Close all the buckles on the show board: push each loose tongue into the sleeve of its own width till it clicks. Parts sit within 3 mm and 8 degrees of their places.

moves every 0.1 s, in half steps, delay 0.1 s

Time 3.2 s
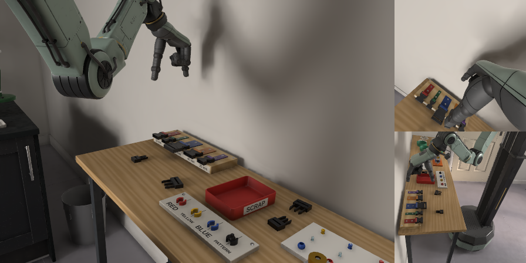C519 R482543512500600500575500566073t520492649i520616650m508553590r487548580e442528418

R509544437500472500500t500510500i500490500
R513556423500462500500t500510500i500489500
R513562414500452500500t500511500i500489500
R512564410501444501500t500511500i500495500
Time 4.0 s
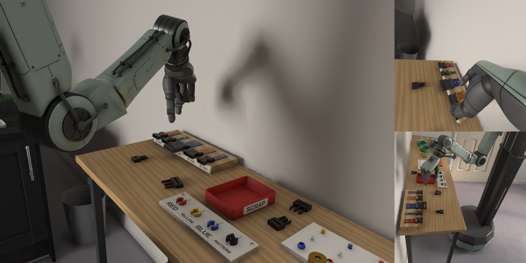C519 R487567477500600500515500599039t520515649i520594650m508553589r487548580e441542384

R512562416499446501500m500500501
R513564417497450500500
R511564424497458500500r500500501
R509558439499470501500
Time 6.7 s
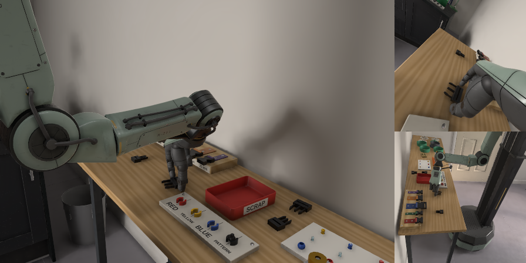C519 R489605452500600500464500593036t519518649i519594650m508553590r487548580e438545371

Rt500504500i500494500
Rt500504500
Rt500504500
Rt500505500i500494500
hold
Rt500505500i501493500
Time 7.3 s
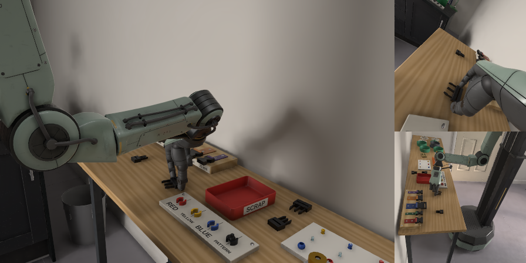C519 R489605452500600500464500593030t519522649i519590650m508552590r487548580e438545371

Rt500505500i501493500
Rt501503499i501494499m500500499r500500499
Rt501510498i502488498m500500497r500501497
Rt501517496i502481496m500499496r500500496
Rt502520495i503480495m500500496r500500496
R499504499i503479495m500500496r500500496
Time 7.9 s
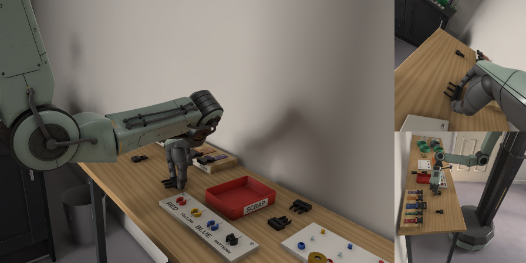C519 R489605452500600501464499593025t520526649i520588650m508552587r487549577e438545371

R499500499t501519496m500500496r500500497
R500492497m500500496r500500497
R500480500m500500496r500501497
R500464503500510500500
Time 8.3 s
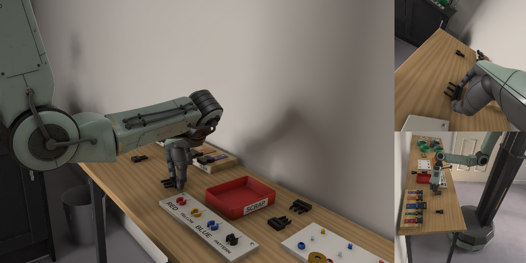C519 R489605452500600500464500593025t520526648i520587650m508552582r487548573e438545371

R497452506500522500500m500500496r500501497
R497456508500540500500
R494464511500558500500m500501497r500501497
R494472514500562500500
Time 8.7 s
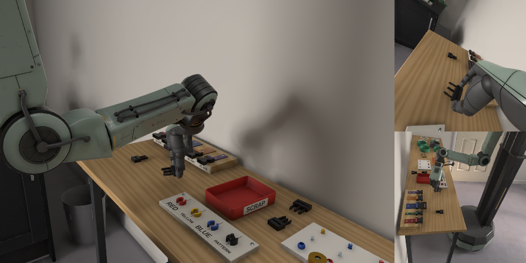C519 R489596453500600500481500598025t519526648i520587650m508552577r487550570e434545369

R494478514500560500500
R495484515500558500500t502519496m500501499r499501499
R495488515500554500500
R495490515501552499500
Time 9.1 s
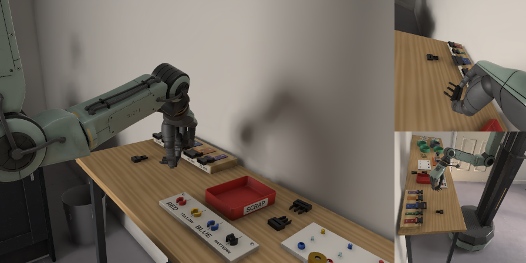C519 R487591456500600499527501596025t519526648i520587650m508554576r487551568e427546363

R494492517501552499500
R494494517500552500500
R494494517500550500500
R494498517500550500500
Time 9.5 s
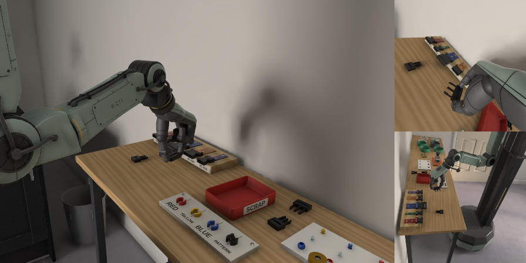C519 R486589459500600500563500578026t520526648i520587650m508554575r486551567e426546361

R494500517500552500500
R495500518500556500500
R495500521500560500500
R494502522500564500500
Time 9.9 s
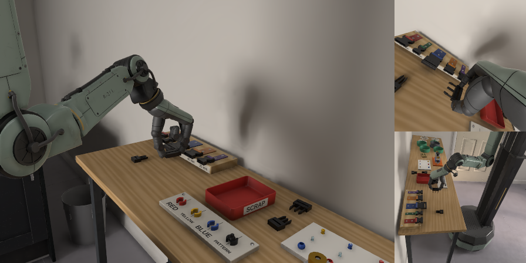C519 R485588463500600500589500546026t520526648i520587650m508554575r486551567e428546367

R494504522500566500500
R494506522499568501500
R495506524499568501500
R498508524499568501500
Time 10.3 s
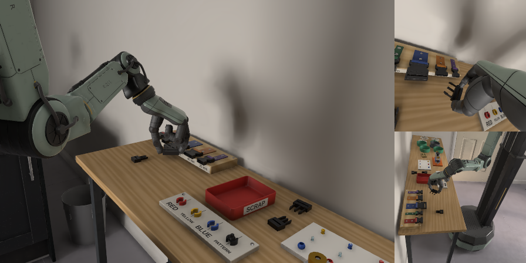C519 R484589468500600501600500497026t520526648i520587650m508554575r486551567e431544382

R499512525499568501500
R502516526499568501500
R503518524499566501500
R508520520500560500500
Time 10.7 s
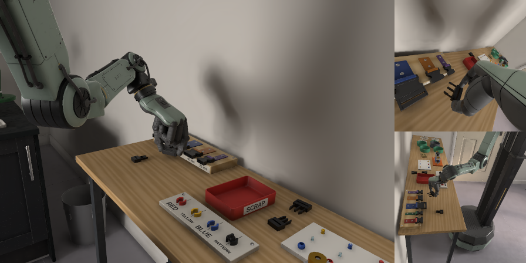C519 R483592474500600500585500447026t520526648i520587650m508554575r486551567e435537402

R511522517500550500500
R511522512499532501500
R510520510
R505514506
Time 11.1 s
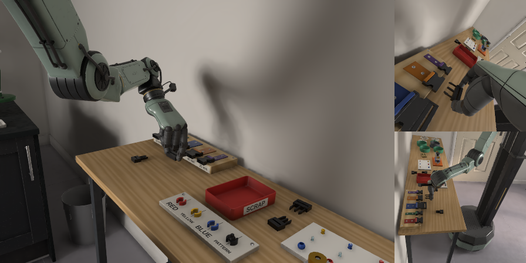C519 R485596477501600500561500421026t520526648i520587650m508554575r486551567e441528417

R503506500
hold
hold
R501500501
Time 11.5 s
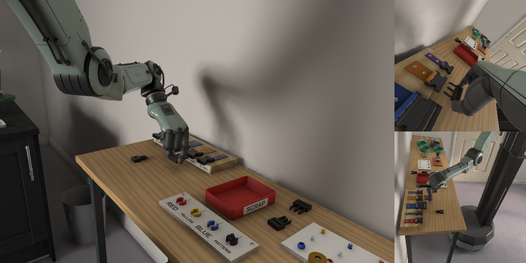C519 R486599478500600499559500420026t520526648i520587650m508554575r486551567e442527419

R501500504
R503500506
R505500506
R508498506
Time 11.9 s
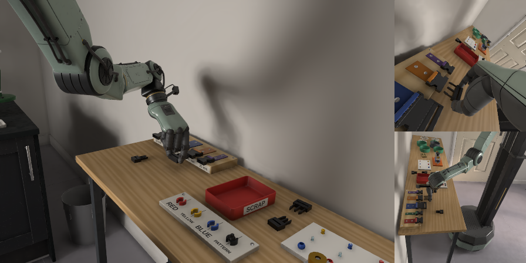C519 R486599479500600500560500420026t520526648i520587650m508554575r486551567e442527420

R508500506
R507500505
R508498506
R508498506
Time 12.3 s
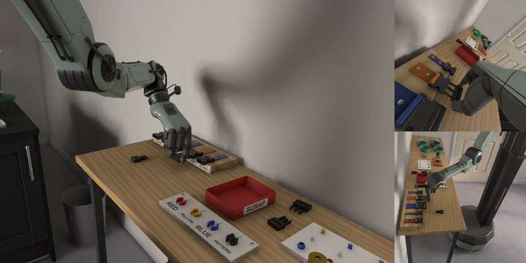C519 R488599480500600499559500420026t520526648i520587650m508554575r486551567e443525421

hold
hold
hold
R508500506t503529492i504470491m500500501r500500501
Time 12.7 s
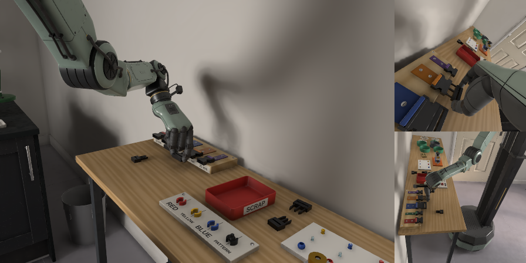C519 R489599481500600500560500420026t520526648i520587650m508554575r486551567e444524422

R515500510t504537489i506463488
R518500513t504538488i506463487
R518500513
R517498512r500500499
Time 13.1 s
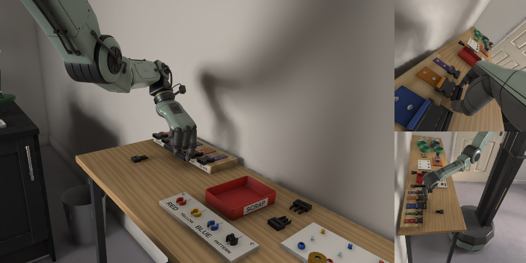C519 R492599483500600499560500420025t520526649i519586650m508554576r486551568e445522425

R517498512
R519498515
R522498518
R521498516
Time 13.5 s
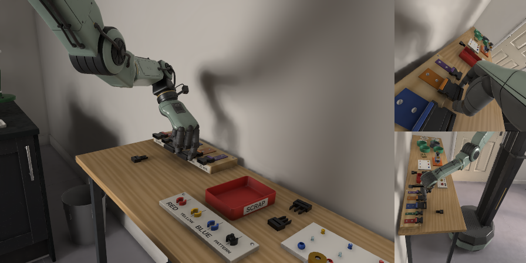C519 R494599484499600499559499419025t516527648i519587650m508554576r486551567e448518429

hold
hold
R501498501
R488498492
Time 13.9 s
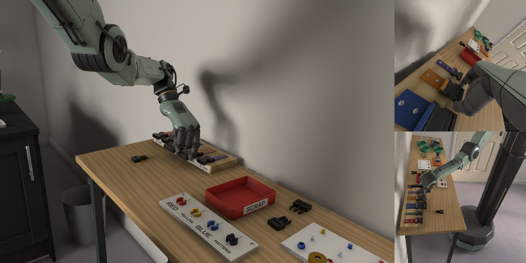C519 R494599485499600498559499419025t515527648i519587650m508554576r486551567e448517430

R489498491t506538488i506462487m500500499
R492498494500500500500
hold
hold
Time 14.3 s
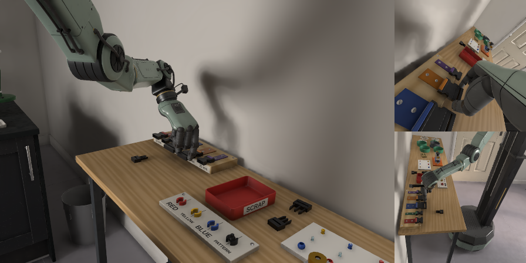C519 R494599484500600500559500419025t518526649i519586650m508554575r486551567e446521426

R496498498t501520496i503480496
R500498500t499500500i500499500
Rt500499500i500501500
R499500499
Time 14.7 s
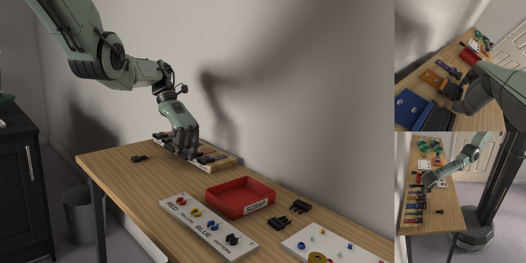C519 R494599484500600500559500420027t517525649i519588650m508554575r486551567e447520427

Rt501500500
R500498500t500499500i500500499
R499488499t500495500i500504500m500500501r500500501
R496476496t501493500i500506500m500499506r500498506
R498466489504498499500t501495500m500499507r501497508
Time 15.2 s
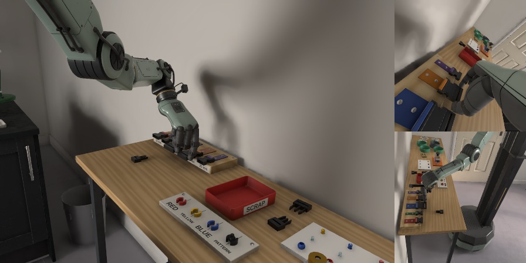C519 R493598484500600500559500419030t518523649i519590650m508554575r486551567e446520427

R502458482509496497500t501499500i500501500m500500507r501497508
R502458476509494497500i500498500m500500507r501499506
R511462465509494495500m500500506r500500504
R525468447509494492500i500499500m500499505r500501503
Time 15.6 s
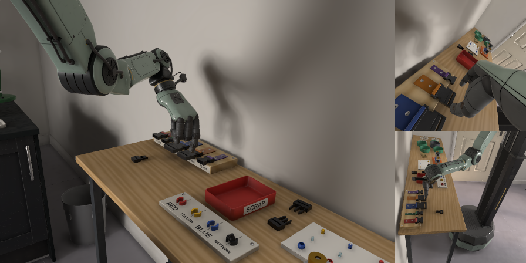C519 R493589481501600505562503421036t519519649i519594650m508553584r487548577e444528418

R532472438509494492500
R544480427r500500501
R558492413499502499500
R569502403493508501500
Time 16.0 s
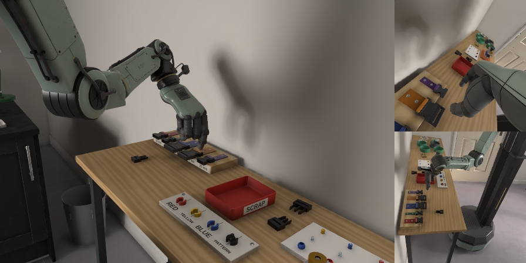C519 R501583468506599511565505424035t519519649i519593650m508552589r487549579e442536403

R572506401490510501500
R573506402490512504500
R572506401490514507500
R572508401490512507500
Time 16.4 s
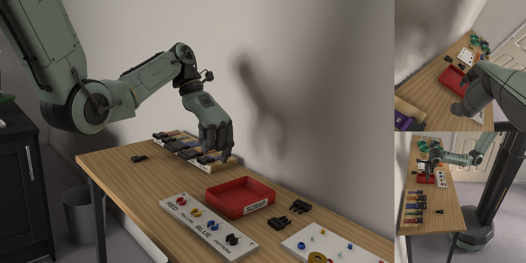C519 R516583446504600506559502419035t519519649i519593650m508552589r487548580e446539393

R572508401493510504500
R572508401496508501500
R570508399
R564512408499502499500
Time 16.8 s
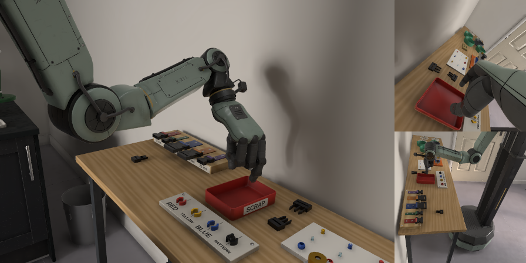C519 R532585423499600501553501415035t519519649i519593650m508552589r487548580e451540387

R554518423499502499500
R537522446
R521524472
R507518490
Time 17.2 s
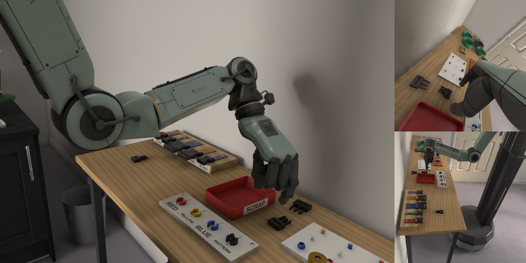C519 R543589406499600501552501414035t519519649i519593650m508552589r487548580e454540381

hold
R500502500
hold
hold
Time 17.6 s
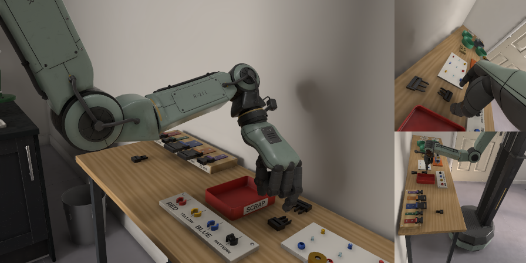C519 R544591405500600500552500414035t519519649i519593650m508552589r487548580e454540381

R504506499t500504500i500497500
R507514499500502500500t500505500i500495500
R511528498t500505500
R513542496t501509499i501491499m500500499r500500499
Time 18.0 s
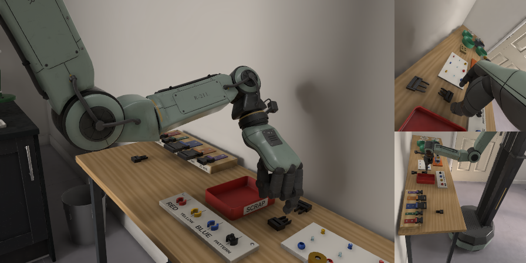C519 R545593405500600500551500414031t519522649i519590650m508552589r487548580e454540381

R507550496t501500500i500499500m500500501r499500500
R501548499t501505499i501494499m500501500r500500499
R500534500t500497500i500503500m500500501r500500501
R499520501
